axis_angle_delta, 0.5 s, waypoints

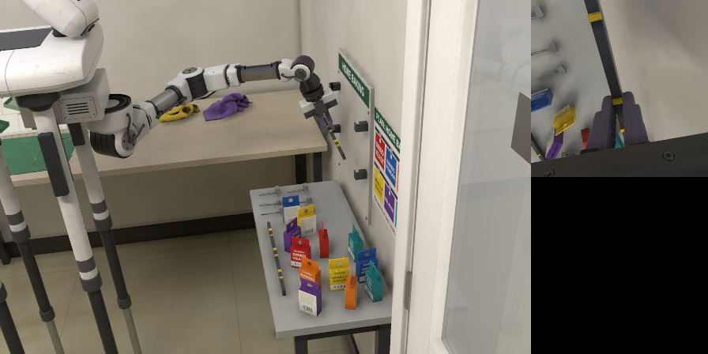R 895 154 315, 35 -1 -94, 93 -3 35, 10. Base. Camera 506 -1520 1093, 9 87 -48, 99 -14 -7

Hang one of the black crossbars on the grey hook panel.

position: 4.4 0.0 -3.1; rotation: 0.98 -0.03 0.20 1.0; gripper: 0.0
base: 0.0 0.0 0.0
